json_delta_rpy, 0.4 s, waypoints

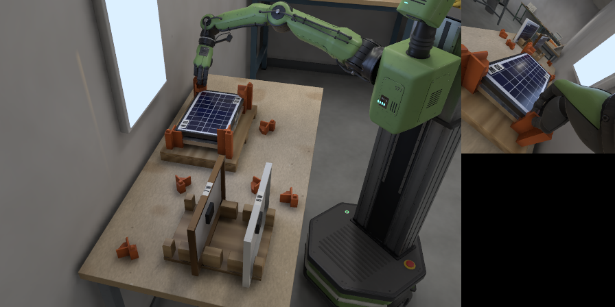R 435 -632 146, 15 -5 -99, 69 72 7, 2, tips 15 38 123, 24 55 125, 5 54 125, -10 43 55. Base. Camera 1143 634 972, -42 -64 -64, -83 55 0

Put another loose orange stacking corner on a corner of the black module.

{"arm": {"position": {"x": -0.2, "y": -0.1, "z": 1.9}, "rotation": {"roll": 0.2, "pitch": 0.1, "yaw": 0.0}, "grip": 0.06, "thumb": {"thumb_x": -0.3, "thumb_y": -2.3, "thumb_z": 0.4}, "index": {"index_x": -0.2, "index_y": 2.7, "index_z": 0.2}, "middle": {"middle_x": 0.0, "middle_y": 2.8, "middle_z": 0.2}, "ring": {"ring_x": 0.0, "ring_y": 0.0, "ring_z": -0.1}}}
